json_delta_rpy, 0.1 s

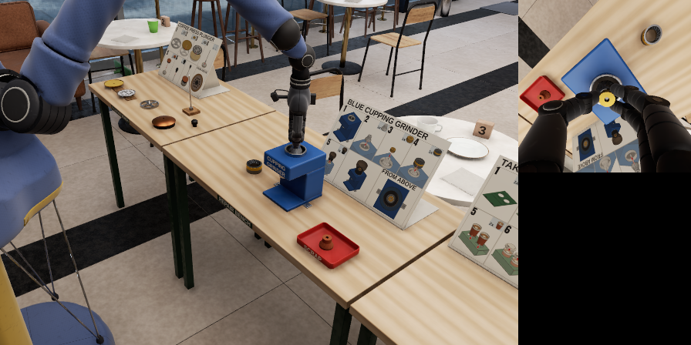R 519 -800 1001, 0 -1 -100, 96 28 0, 14, tips 0 -18 176, 15 18 178, -15 19 178. Base. Camera -725 -1130 1683, 79 29 -53, 36 -93 2

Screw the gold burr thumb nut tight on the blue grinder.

{"arm": {"rotation": {"roll": 0.1, "pitch": 0.0, "yaw": -6.8}, "grip": 0.00, "thumb": {"thumb_x": 0.0, "thumb_y": -6.1, "thumb_z": 2.4}, "index": {"index_x": 0.0, "index_y": 4.8, "index_z": 1.8}, "middle": {"middle_x": 0.0, "middle_y": 4.9, "middle_z": 1.9}}}
